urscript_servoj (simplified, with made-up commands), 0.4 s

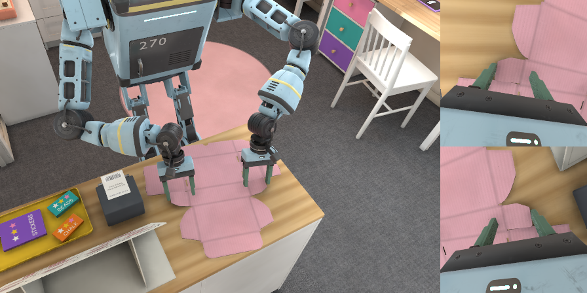R joints 58 25 -58 99 23 -86 70, 522 -124 32, 42 -1 -91, -21 -97 -8, 71. L joints 107 26 -123 87 64 -39 68, 580 132 33, 38 -15 -91, -21 -97 8, 71. Torso joints 455. Base. Camera 1114 -348 1034, -55 33 -77, 44 90 7
right: servoj([1.0185, 0.4303, -1.0192, 1.7341, 0.4094, -1.4996, 1.2136])
right: rq_move(91)
left: servoj([1.8711, 0.4505, -2.1438, 1.5110, 1.1131, -0.6835, 1.1827])
left: rq_move(91)
set_torso([0.455])
set_base([0.000, 0.000, 0.0000])

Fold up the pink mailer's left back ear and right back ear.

right: servoj([1.0309, 0.4010, -0.9923, 1.6780, 0.3861, -1.5234, 1.2741])
right: rq_move(93)
left: servoj([1.8319, 0.3698, -2.0926, 1.2865, 1.3673, -0.6309, 0.7959])
left: rq_move(94)
set_base([0.000, 0.000, 0.0001])
